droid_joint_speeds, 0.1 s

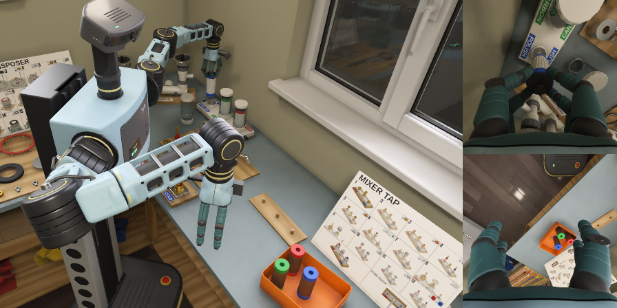R joints 147 59 -123 110 -59 98 135, 401 -266 402, 0 0 -100, 0 100 0, 112, tips 19 -66 131, 19 66 131, -19 66 131, -19 -66 131. L joints 82 103 -90 45 97 -85 15, 173 783 202, 0 0 -100, -30 -95 0, 16, tips 19 16 130, 19 -16 130, -19 -17 130, -19 17 130. Torso joints 721. Base. Camera 487 -843 1061, -9 77 -63, 98 17 8

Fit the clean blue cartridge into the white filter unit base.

[0.00, 0.00, 0.00, 0.00, 0.00, 0.00, 0.00, 0.00, 0.000, 0.000, 0.000, 0.000, 0.000, 0.000, 0.000, 0.000, 0.000, 0.000, 0.000, 0.000, -0.01, -0.11, -0.41, -0.06, 0.30, 0.29, 0.00, 0.99, 0.000, 0.000, 0.000, 0.000, 0.000, 0.000, 0.000, 0.000, 0.000, 0.000, 0.000, 0.000, 0.000, 0.000, 0.000, 0.00]
